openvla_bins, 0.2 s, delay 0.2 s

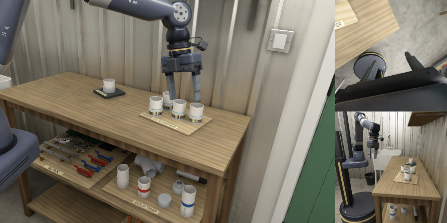R 49 -45 742, 12 96 24, 76 7 -65, 78. Base. Camera 490, 7 -91 -42

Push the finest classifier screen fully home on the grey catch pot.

138 123 165 143 143 128 181 128 128 128
